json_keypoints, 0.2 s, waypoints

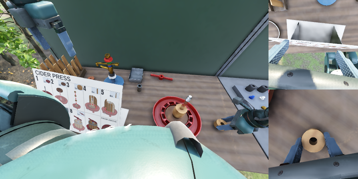R 437 -323 39, 13 23 -96, 88 -47 1, 49. L 302 391 368, 0 0 -100, 0 -100 0, 110. Base. Head 22 50. Camera 101 28 537, 59 24 -77, 37 -93 0
{"right": {"points": [421.7, -350.5, 155.1, 406.5, -306.8, 39.1, 468.0, -339.2, 39.7]}, "left": {"points": [302.1, 390.7, 488.2, 302.2, 325.7, 368.2, 302.1, 455.7, 368.3]}, "base": [0.0, 0.0, 0.000], "head": [0.379, 0.880]}

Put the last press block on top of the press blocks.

{"right": {"points": [406.6, -298.8, 231.2, 395.2, -257.4, 115.2, 448.3, -285.5, 115.5]}, "left": {"points": [302.0, 390.8, 488.4, 302.2, 325.8, 368.4, 302.0, 455.8, 368.4]}, "base": [-0.2, -0.1, 0.000], "head": [0.378, 0.878]}
